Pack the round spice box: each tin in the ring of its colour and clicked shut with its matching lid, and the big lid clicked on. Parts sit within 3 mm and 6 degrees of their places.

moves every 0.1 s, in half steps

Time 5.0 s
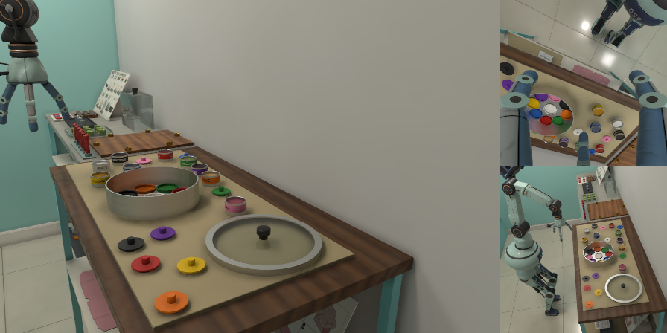C517 R369546488499600500456500590142t500418647i571541647m429541647e292446474

hold
R502492501
R502476501e500480500
R503462502501500498500e501460498
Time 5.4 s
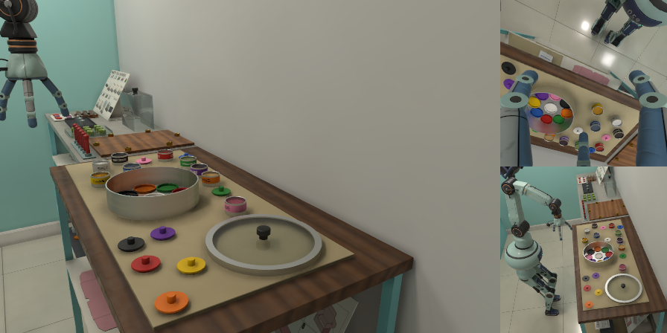C517 R368542488500600500456500590142t500418647i571541647m429541647e291445473

R506460502e503448499
R502478501e507460500
R497492498499500502500
hold
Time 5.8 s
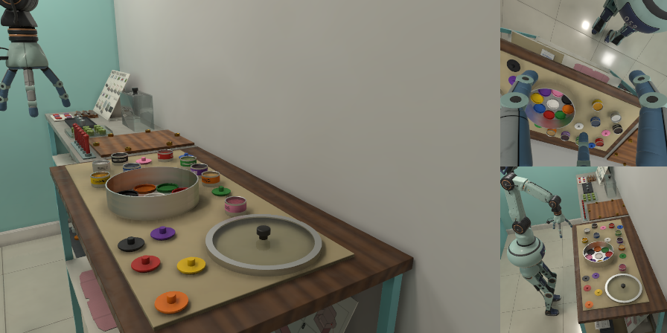C517 R370538488499600500456500590142t500418647i571541647m429541647e292437473

R492502497
R496494499500500500500
hold
hold
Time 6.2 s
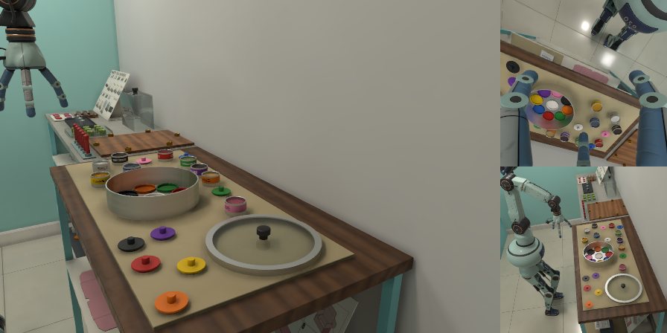C517 R369538488499600500456500590142t500418647i571541647m429541647e292437473

B508502505
R498500499 B523505514
B538508523
R512504508 B546510528
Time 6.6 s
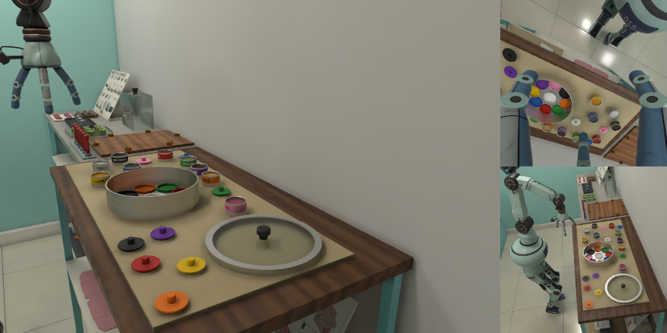C517 R376538499499600500452500588142t500418647i571541647m429541647e299437479

B546510528
B539509524
B524505515
hold
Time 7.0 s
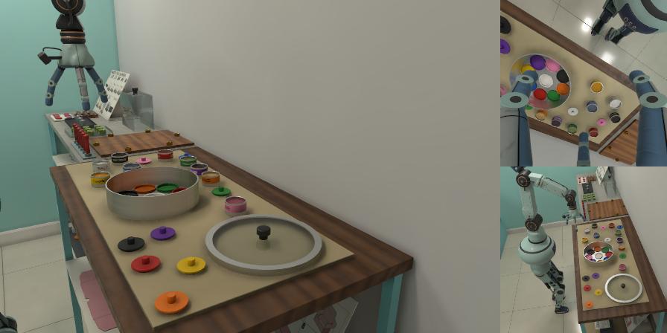C517 R387538515499600499447500585142t500418647i571541647m429541647e312437491

hold
hold
hold
hold
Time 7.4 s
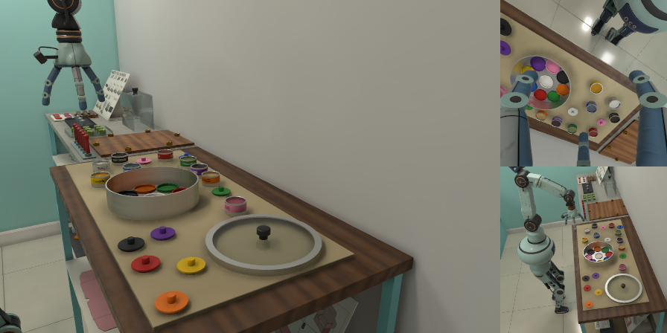C517 R386538513499600500447500585142t500418647i571541647m429541647e311437490

hold
hold
hold
hold
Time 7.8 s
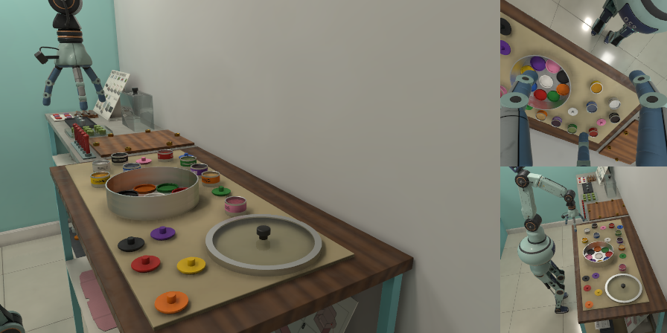C517 R386538513499600500447500585142t500418647i571541647m429541647e311437491

hold
R507506490t500509500i492495500m508495500
R514514478t500512500i490494500m510494500
R524522468t500511500i491495500m509495500
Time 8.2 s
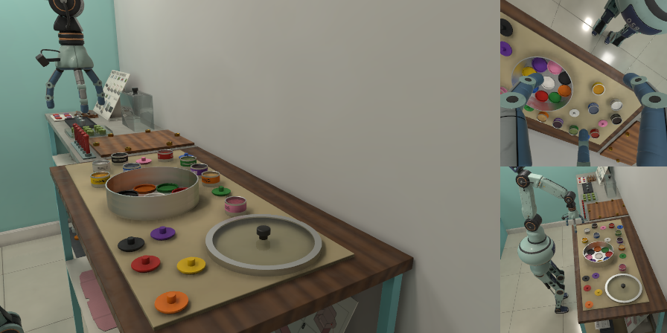C517 R388540510499600500447500585127t500428647i562536647m438536647e313437491

R530526458t500508499i491495499m509495499
R535530451t500506500i491495500m509495500
R537534448t500505500i491495500m509495500
R538534446t500506500i490494500m510494500
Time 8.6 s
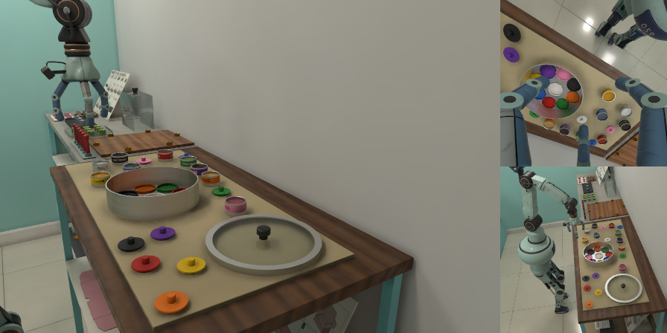C517 R395547499498600500447499585106t500436647i552530647m448530647e321439491

R539534444t500507500i490494500m510494500
R541534445t500508500i490494500m510494500
R539536444t500508500i490494500m510494500
R539536444t500508500i490494500m510494500
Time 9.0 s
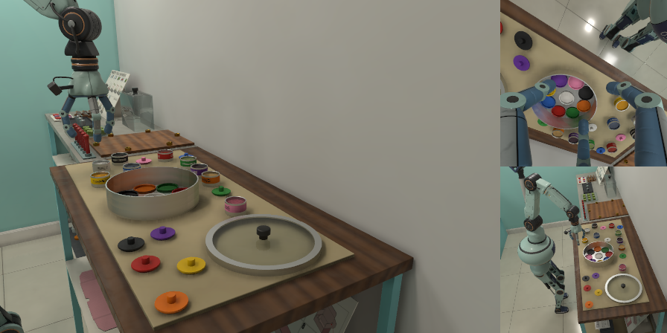C517 R404554487498600500447499585080t500446647i539522647m461522647e332441490

R539534444t500508500i489494500m511494500
R538534446t500509500i489494500m511494500
R538534446t500512500i489494500m511494500
R539536444t500512500i490494500m510494500
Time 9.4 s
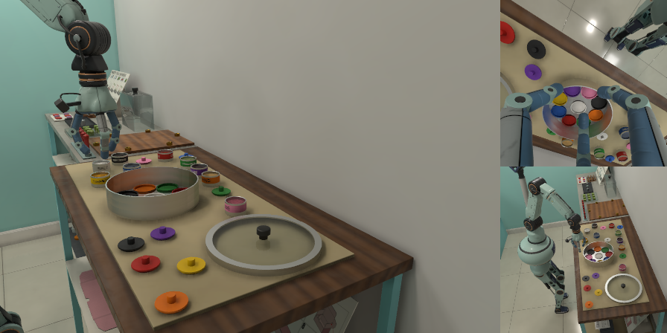C517 R412562475498600501447499585052t500459647i526515647m474515647e343446486

R538534446t500512500i495497500m505497500
R538534446t500512500i496498500m504498500
R539534444t500507499i498499499m502499499
R539534444t500508497i486492494m514492494
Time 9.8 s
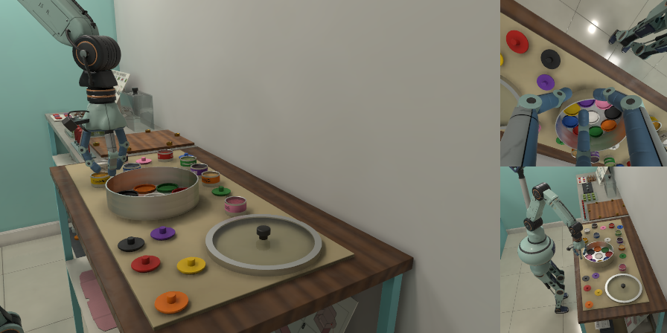C517 R420569463498600501447499585035t500472646i521512646m479512646e354452480

R539536444t500505500i499499500m501499500
R541536445498500496500t500509497i489494495m511494495
R540534447t500501501i506503502m494503502
R538534446i505503502m495503502
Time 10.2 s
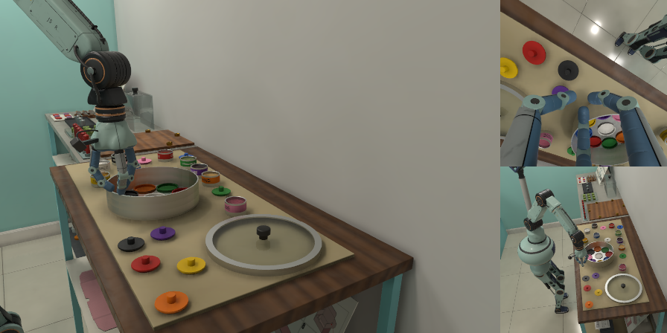C517 R429577452500600500447500585023t500478645i516509644m484509644e363460474

R538534446t500497502
R537534443
R538534446
R538534446
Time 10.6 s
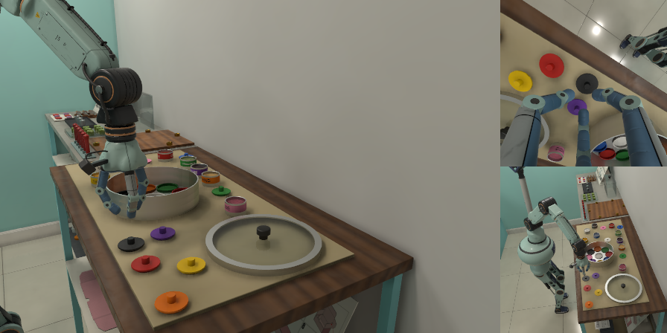C517 R437584440500600500447500585031t500476646i520512646m480512646e371469467

R538534446
R539536444
R537536448
R531534456
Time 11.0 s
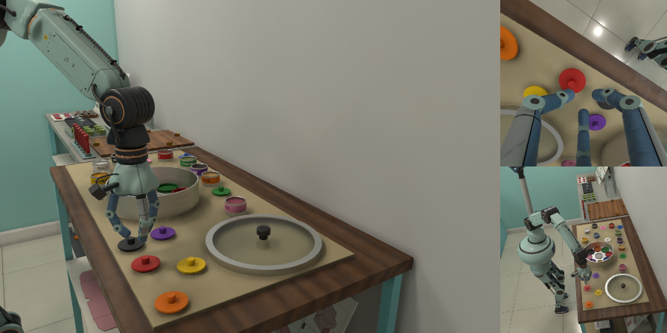C517 R445592428499600500447500585031t500476646i520512646m480512646e378481459

R525532466
R514526478
R509520487
hold
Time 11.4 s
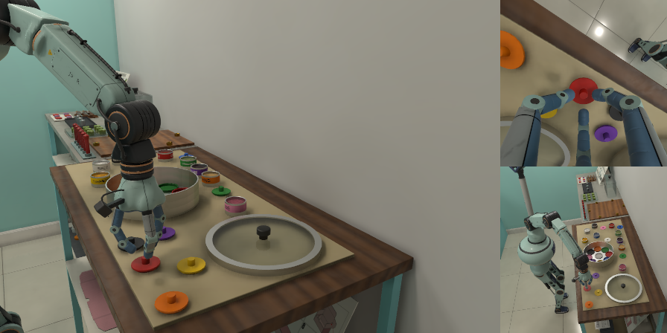C517 R448597424500600500447500585031t500476646i520512646m480512646e381489456

hold
R500500500
hold
R500500500
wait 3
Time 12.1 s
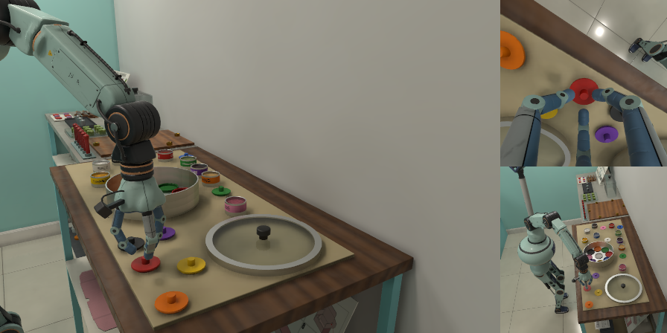C517 R448597424500600500447500585031t500476646i520512646m480512646e381489456

R501514503t500505500i496498500m504498500
R501526503
R501526503t500505500i496498500m504498500
R500518500t500505500i496498500m504498500
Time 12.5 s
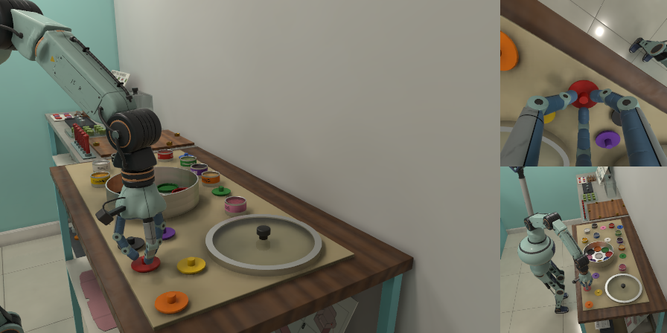C517 R449601424500600500447500585023t500481646i517510647m483510647e382491456

R500510500t500504500i496498500m504498500
Rt500505500i496497500m504497500
R500500500t500505500i496497500m504497500
Rt500505500i496497500m504497500
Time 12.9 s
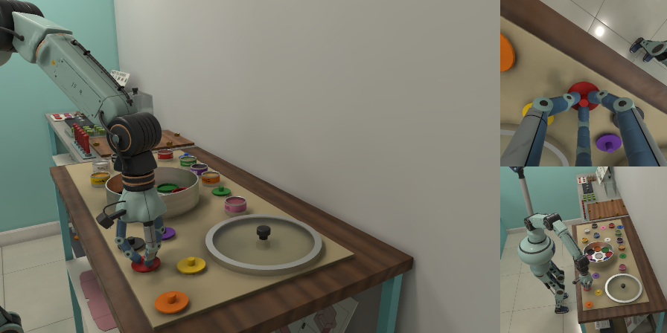C517 R449603424500600500447500585014t500486647i513508647m487507647e383492455

Rt500502499i497498498m503498498
Rt500507496i491494494m509495494
Rt500512493i485491490m515491490
Rt500513493i484491490m516491490
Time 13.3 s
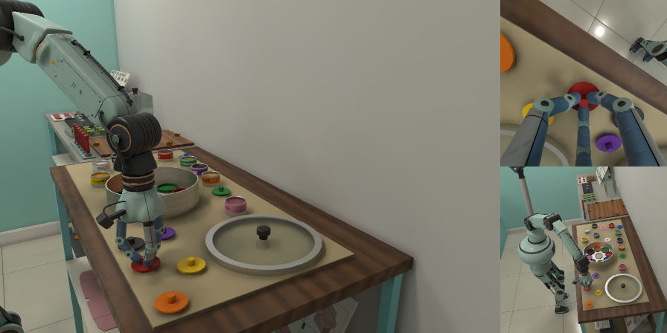C517 R448603424500600500447500585011t500487646i512507646m488507646e383492455

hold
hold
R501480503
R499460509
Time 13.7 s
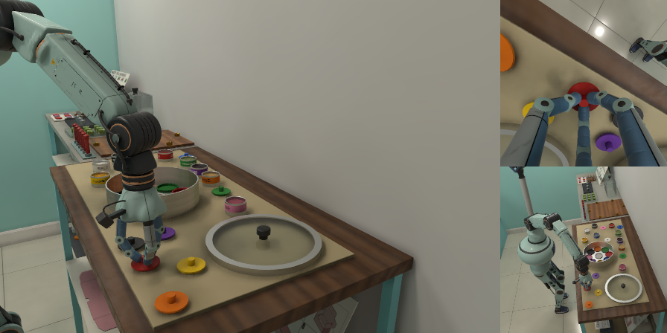C517 R449601424500600500447500585010t500487646i512507646m489507646e382491456

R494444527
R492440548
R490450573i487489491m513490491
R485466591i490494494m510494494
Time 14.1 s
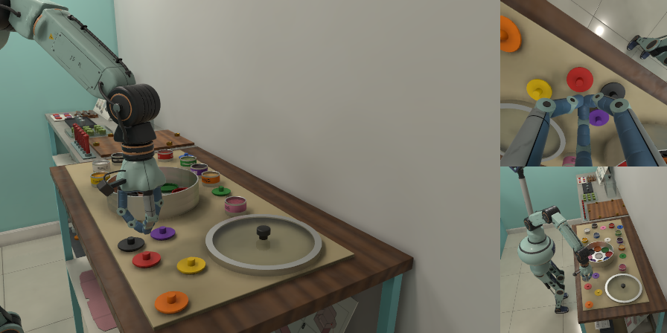C517 R447590434501600499447501585000t500493644i506503643m494503643e378480462

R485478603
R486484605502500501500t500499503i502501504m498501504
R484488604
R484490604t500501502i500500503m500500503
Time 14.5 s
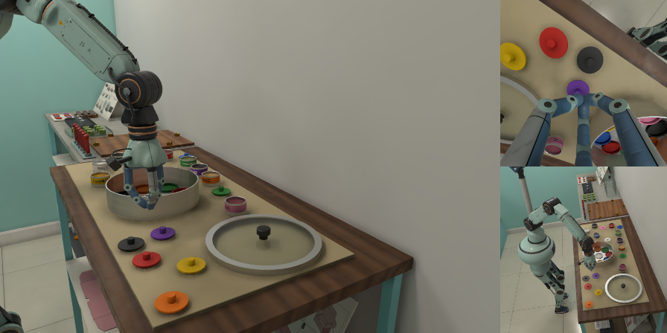C517 R444586457500600499447501585002t500491646i508504646m492504646e375472474

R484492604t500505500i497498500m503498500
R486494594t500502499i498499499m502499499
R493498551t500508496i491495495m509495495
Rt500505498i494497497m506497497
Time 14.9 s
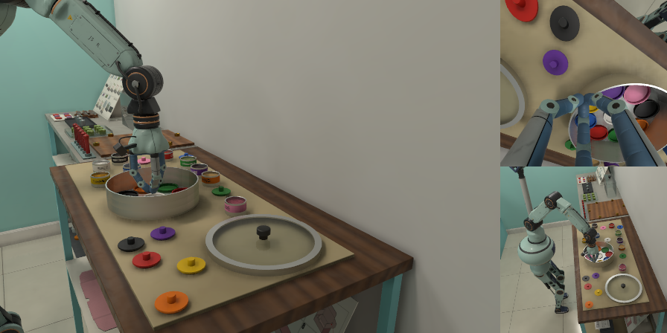C517 R441584475500600499447501585000t500493647i507504647m493504647e373468483

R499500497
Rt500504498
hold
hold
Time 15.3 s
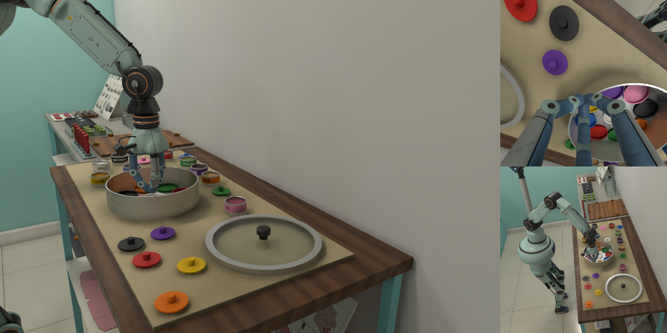C517 R441584474500600500447500585000t500493647i507504647m494504647e372468483

R503504481t500502499i497498498m503498498
R506508458t500495499i504502499m496502499
R510510434t500486500i511506500m489506500
R512512417t500484500i513508500m486508500
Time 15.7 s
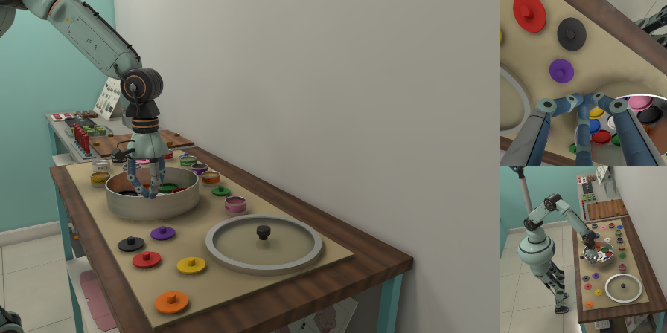C517 R442586466500600500447500585008t500487646i510506646m490506646e374470479

R513516403
R514518395t500495500i506503500m494503500
R514518392
R514520395
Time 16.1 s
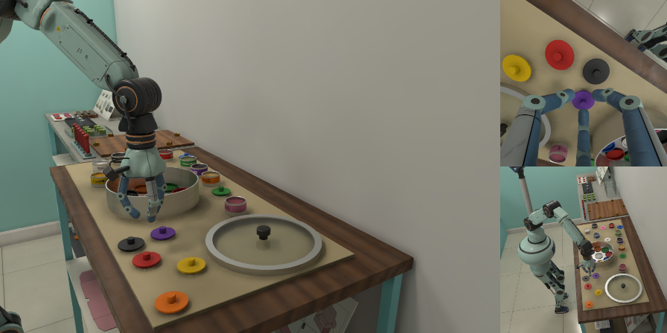C517 R445589444500600501447499585031t500476647i520512646m479512646e377477467

R513524411
R510530430
R507530457
R503526478
